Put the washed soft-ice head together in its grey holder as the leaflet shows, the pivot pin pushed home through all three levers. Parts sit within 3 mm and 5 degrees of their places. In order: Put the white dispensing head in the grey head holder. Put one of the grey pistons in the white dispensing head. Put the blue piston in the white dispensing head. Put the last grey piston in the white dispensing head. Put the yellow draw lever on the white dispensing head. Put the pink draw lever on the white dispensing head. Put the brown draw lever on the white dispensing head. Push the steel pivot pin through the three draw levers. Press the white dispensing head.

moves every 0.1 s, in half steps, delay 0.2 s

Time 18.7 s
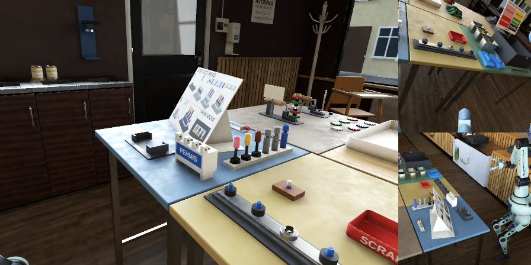C519 R412509339597512520520500402142t500418647i571541647m429541647e344429374

hold
B503499503
B510495511
B521490521
B532485532
B541481541
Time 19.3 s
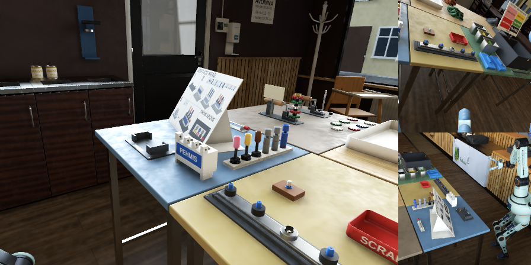C519 R417509341597511523523500403142t500418647i571541647m429541647e349429373

B548478548
B553477553
B557476557
B559475559
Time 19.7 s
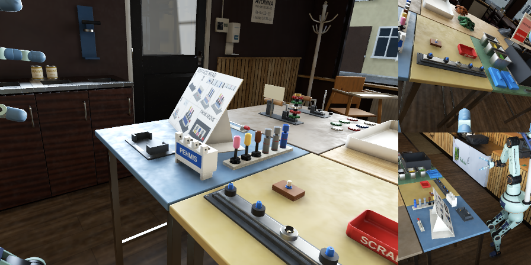C519 R446509350592512536536500407142t500418647i571541647m429541647e374429373

B560474560
B557475558
B553477554
B547479548
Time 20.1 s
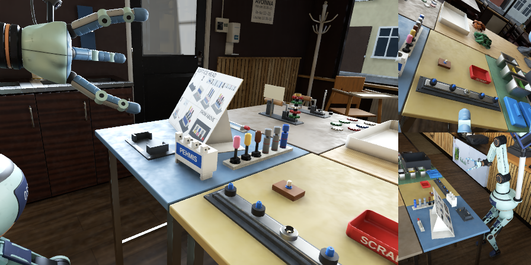C519 R477509365586512550551500414142t500418647i571541647m429541647e397429376

B540482541
B531486532
B522490523
B511494512
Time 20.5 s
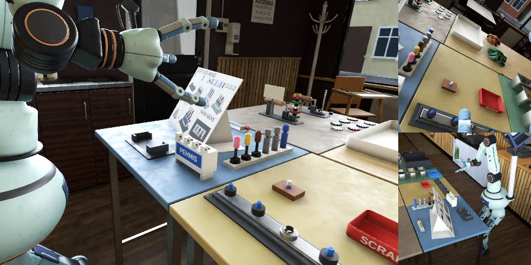C519 R502510384577512563563500423142t500418647i571541647m429541647e425429384

hold
hold
hold
hold
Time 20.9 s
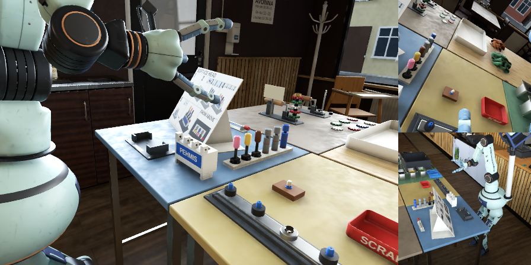C519 R504509387576512564565500424142t500418647i571541647m429541647e428429385

hold
hold
hold
R501504507493494501500t500505500i495497500m505497500
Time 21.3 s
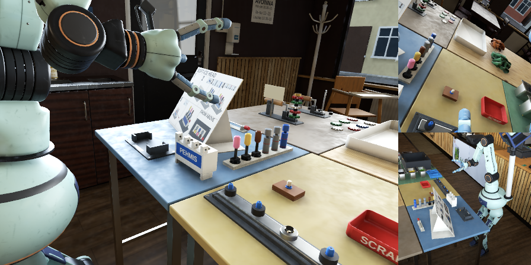C519 R504509387576512564565500424142t500418647i571541647m429541647e428429385

R503510517483488503500t500512500i490494500m510494500
R503516526474480503500t500511500i490494500m510494500
R503518532468474503500t500509499i491495499m509495499
R503520537463470504500t500506500i491495500m509495500
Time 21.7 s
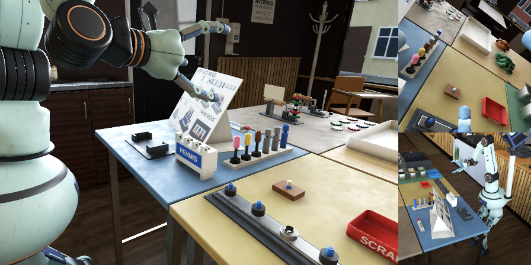C519 R505511390571518568570495428130t500427647i563536647m437536647e428429386

R503522541460470505500t500505500i490495500m510495500
R502522543458468505500t500506500i496498500m504498500
R502522543458468505500t500507500i496498500m504498500
R504524544458468505500t500506500i500499500m500499500
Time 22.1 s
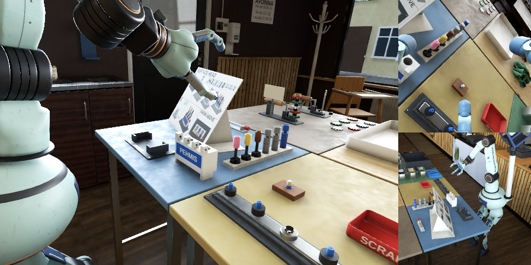C519 R505517398554541574584479450107t500435647i552530647m448530647e425428390

R504524544458466505500t500505501i487492500m513492500
R504524544458466505500t500501500i498499500m502499500
R503522546458468505500t500501500i497499500m503499500
R501522545458468505500i504503500m496503500
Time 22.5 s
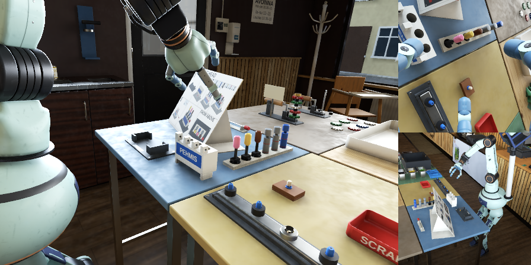C519 R505524409531568566594470486090t500443647i544525647m456525647e422428395

R501524545458468505500t500501500
R503526546458468505500
R503528546461468504500
R503532546461468504500
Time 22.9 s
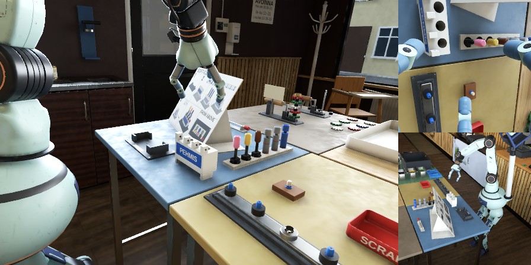C519 R505529418514587547595474519096t500443647i548528647m452528647e423428397

R502538543461470504500
R502548543461472504500
R503556541463472503500
R501566536470474503500
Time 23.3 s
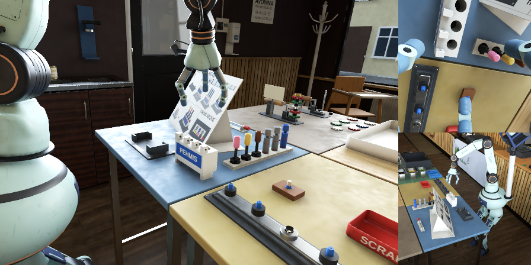C519 R505537426505597524589485544096t500444647i548528647m452528647e428430399

R499576530474480503500
R500572520482488500500
R500562509491494500500
R499546502
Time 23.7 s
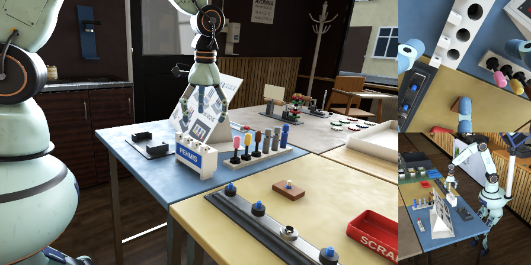C519 R505552433500600502580499560096t500444647i548528647m452528647e440435407

R500530500500498500500
R500514500
hold
hold
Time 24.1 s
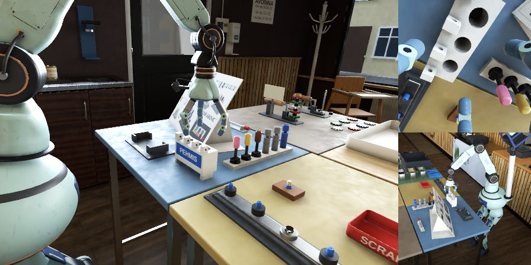C519 R505561434500600500578501562096t500444647i548528647m452528647e446439411

hold
R496512505
R491524509
R492534507501498498500
R496538505
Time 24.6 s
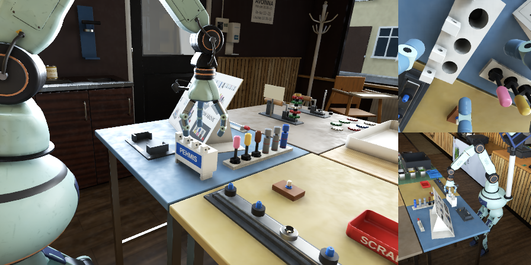C519 R505562434500600500578500562096t500444647i548528647m452528647e446439411

R498542504
R499542502
R500534500
R500524500
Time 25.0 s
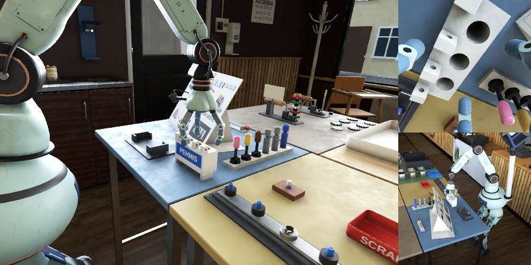C519 R504572435500600500578500563096t500444647i548528647m452528647e452443414

R500514500
hold
hold
hold
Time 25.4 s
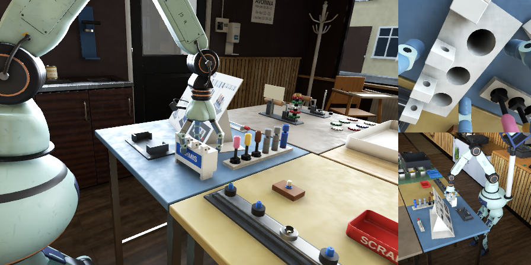C519 R504576435500600500578500563096t500444647i548528647m452528647e454445415

Rt500505500i497498500m503498500
hold
Ri497498500m503498500
Rt500503500i496498500m504498500
Ri496498500m504498500
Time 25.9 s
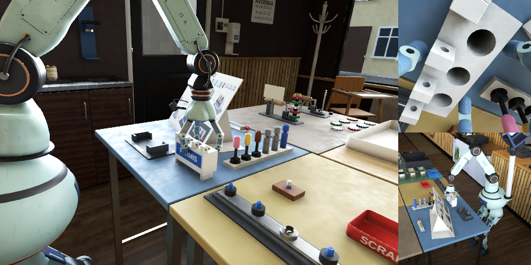C519 R504576435500600500578500563089t500448647i546527647m454527647e454445415

Rt500504500i496498500m504498500
Rt500504500i496497500m504497500
Rt500500499i496497500m504497500
Ri496497500m504497500
Rt500499500i496497500m504497500
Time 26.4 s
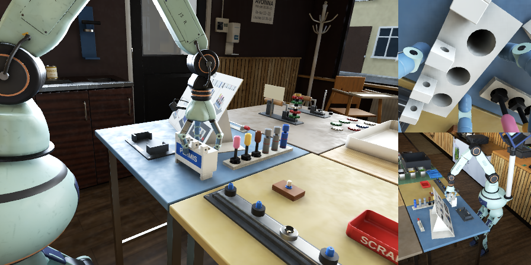C519 R504576435500600500578500563079t500451647i541524647m459524647e454445415

Ri495497499m505497499
Ri495497499m505497499
Ri495498500m505498500
Ri496498500m504498500
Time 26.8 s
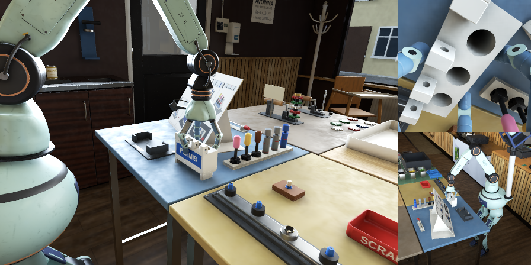C519 R504576435500600500578500563073t500450647i536521647m464521647e454445415

Ri496498500m504498500
Ri496497500m504497500
Ri501500500m504497500
Ri501500500m504497500
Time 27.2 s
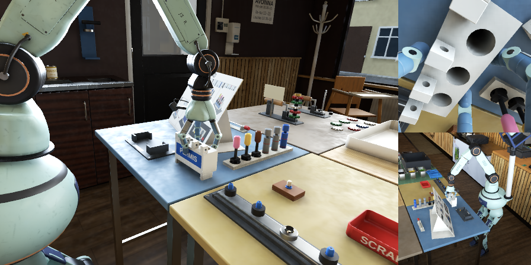C519 R504576435500600500578499563065t500450647i531518647m470518647e454445415

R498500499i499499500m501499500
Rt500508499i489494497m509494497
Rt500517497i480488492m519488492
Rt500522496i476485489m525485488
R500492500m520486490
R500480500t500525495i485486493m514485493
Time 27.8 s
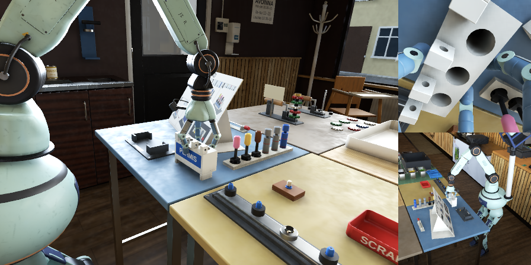C519 R504576435500600500578500563050t500452646i520516644m481516644e454445415

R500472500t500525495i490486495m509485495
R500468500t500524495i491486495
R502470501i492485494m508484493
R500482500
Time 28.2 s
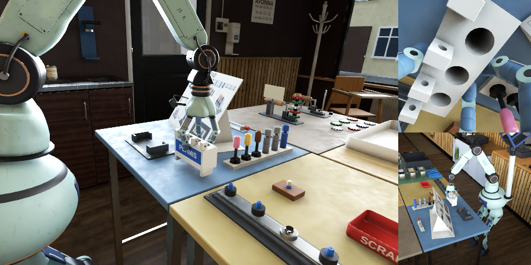C519 R504572435501600500578499563045t500451647i515515643m486515644e451443414

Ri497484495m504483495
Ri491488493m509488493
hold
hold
